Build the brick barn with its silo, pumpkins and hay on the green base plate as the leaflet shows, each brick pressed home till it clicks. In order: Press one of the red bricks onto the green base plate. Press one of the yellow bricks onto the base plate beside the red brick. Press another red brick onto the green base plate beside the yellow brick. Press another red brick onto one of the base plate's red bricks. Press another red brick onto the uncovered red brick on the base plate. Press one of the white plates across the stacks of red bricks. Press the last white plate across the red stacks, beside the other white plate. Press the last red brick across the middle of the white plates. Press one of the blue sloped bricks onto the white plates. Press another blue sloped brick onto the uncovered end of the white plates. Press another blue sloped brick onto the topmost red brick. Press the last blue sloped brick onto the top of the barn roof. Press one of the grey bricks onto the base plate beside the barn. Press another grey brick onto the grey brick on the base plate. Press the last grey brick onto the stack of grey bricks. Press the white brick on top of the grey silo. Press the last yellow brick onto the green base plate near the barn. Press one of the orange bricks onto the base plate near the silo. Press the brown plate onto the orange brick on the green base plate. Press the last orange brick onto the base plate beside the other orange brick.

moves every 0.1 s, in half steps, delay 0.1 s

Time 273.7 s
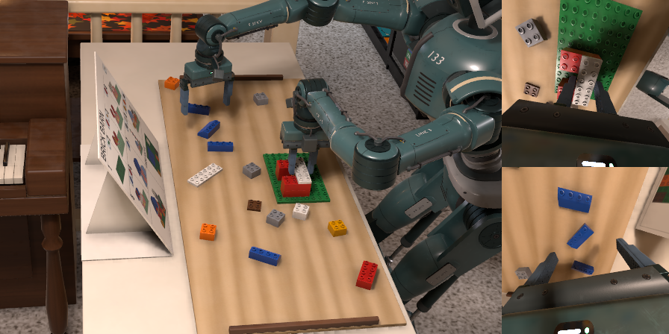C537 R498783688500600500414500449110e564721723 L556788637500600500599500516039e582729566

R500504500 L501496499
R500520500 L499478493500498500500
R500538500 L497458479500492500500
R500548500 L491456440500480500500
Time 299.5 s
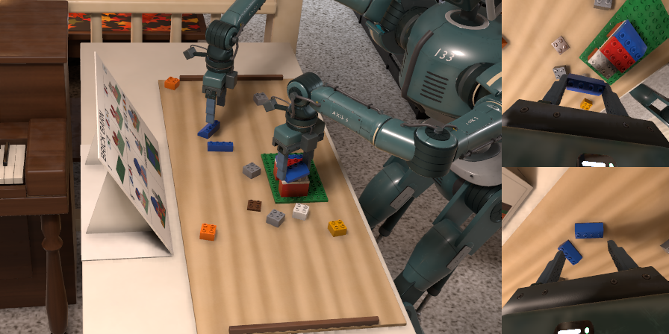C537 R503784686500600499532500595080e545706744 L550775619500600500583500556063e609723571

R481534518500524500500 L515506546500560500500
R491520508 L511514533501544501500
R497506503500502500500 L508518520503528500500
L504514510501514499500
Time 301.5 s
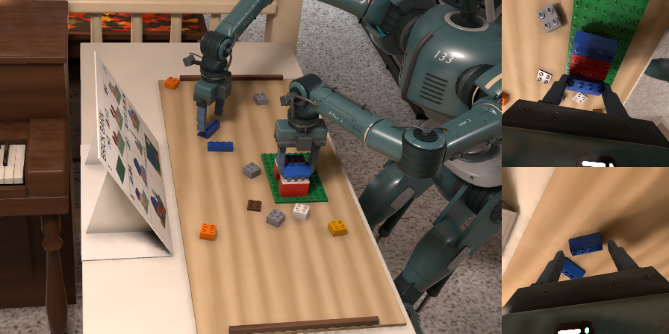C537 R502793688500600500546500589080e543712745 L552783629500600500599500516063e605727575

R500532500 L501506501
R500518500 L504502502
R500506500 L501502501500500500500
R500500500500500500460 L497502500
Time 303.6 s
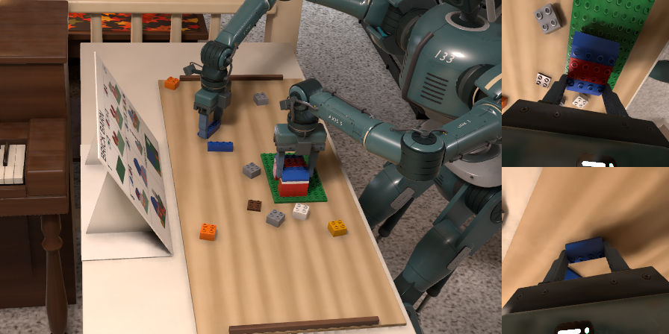C537 R502799688500600500546500589063e543716744 L552785629499600500599501516063e605729576

hold
L501516499
L500504500500500497511
L500500500
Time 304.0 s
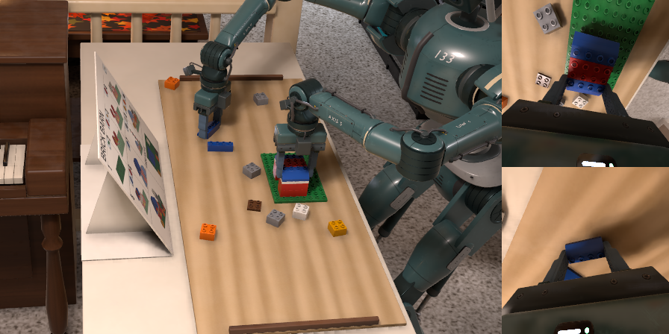C537 R502799688500600500546500589063e543716744 L552785629499600500599501516063e605729576

hold
hold
R500496500 L500496500
R501476499500498500500 L500480500
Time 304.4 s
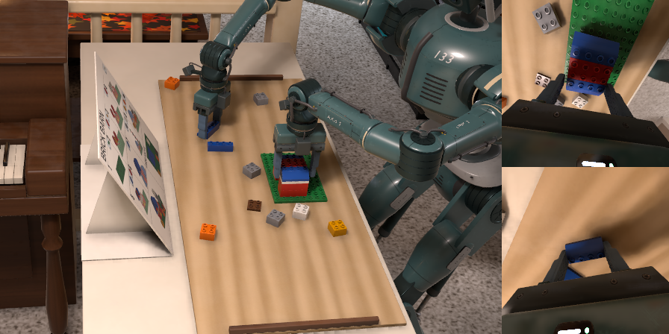C537 R502799688500600500546500589063e543716744 L552785629500600500599500516074e605729576

R506452495500492500500 L506460497500498500500
R524438476500472500500 L532450487500486500500e521468478
R542436456501450499500 L562454476500472500500
R554444440501434499500 L589470467500462500500
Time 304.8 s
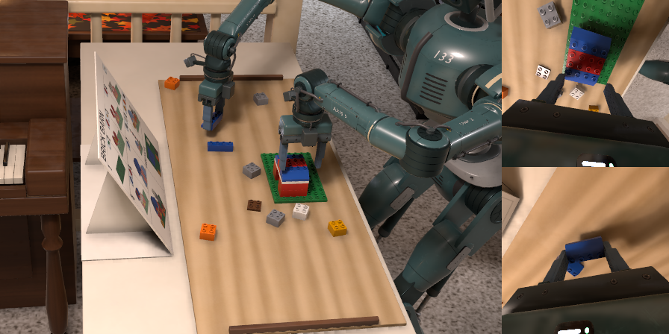C537 R505790685500600500533500594063e543712745 L556777628500600500597500522074e607725574

R558456433500426500500 L604488462500456500474
R561466433500424500500e501478466 L608504461500452500500
R561472433500424500500e502480463 L606512462500454497500
R561478433500424500500 L592522467500460497500
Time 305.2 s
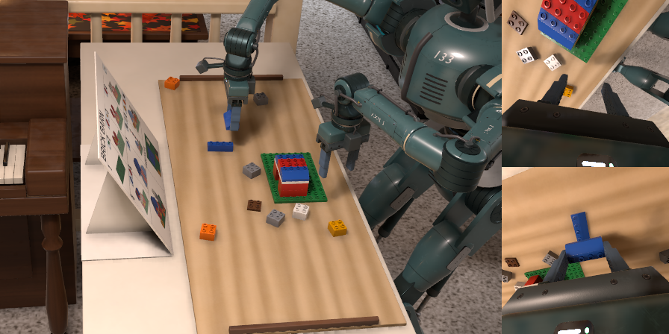C537 R517780671500600500481500598063e544707740 L577775620499600500586501552059e621723562

R560482432500422500500 L575530475500468497500
R558484433500424500500 L549532482499478499500
R559486435500424500500 L529530490499488499500
R561490433500424500500 L513520496
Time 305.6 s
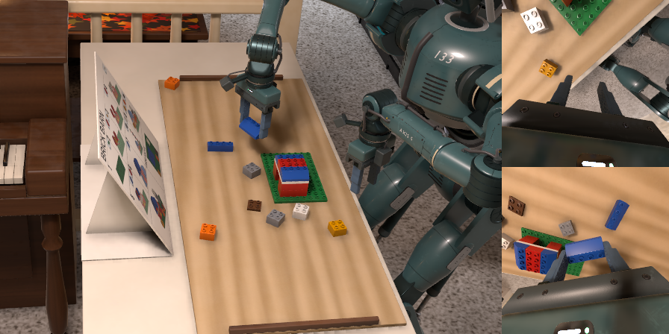C537 R529776657500600500432500573063e544705730 L591781615499600499573501568048e635726555

R560494432500424500500 L503508500501498499500
R560496432500424500500
R559500435500424500500e511500441 L500500500500500500500
R555506441500432500500
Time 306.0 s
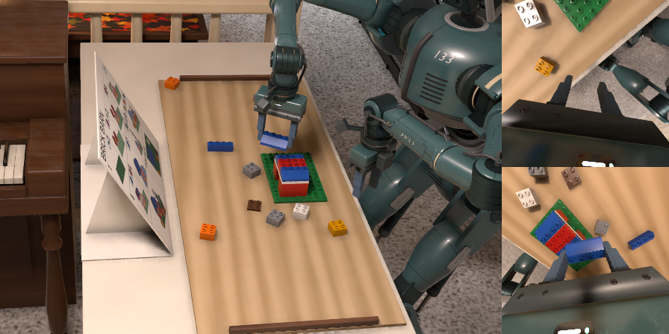C537 R542775643500600500403500525063e545706718 L592783615500600500572500569048e636727554

R546510450500442500500 L500500500
R533518462499458499500
R521520475499472499500
R509514489
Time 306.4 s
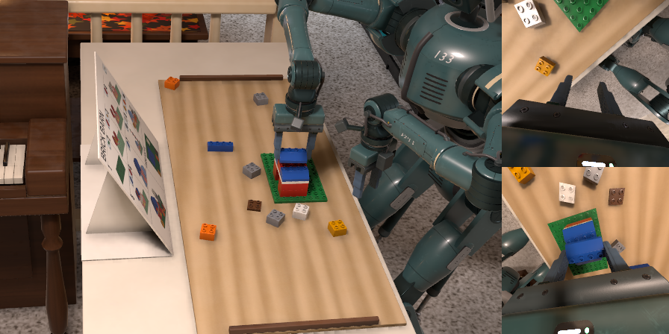C537 R551777633500600500401500488063e547708708 L592783615500600500572500569048e636727554

R503506497500496500500
hold
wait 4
R501498501
hold
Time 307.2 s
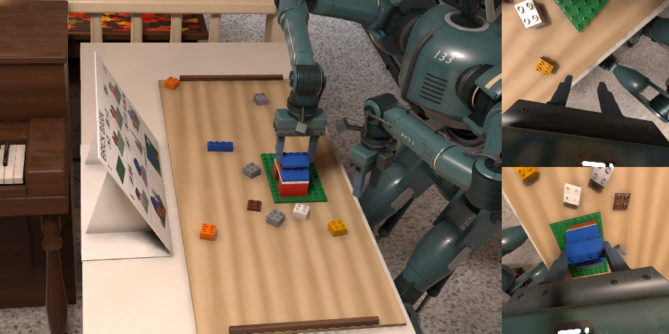C537 R552779633500600500401500484063e547709706 L592783615500600500572500569048e636727554

hold
hold
R501510501
R500518503
R498516504
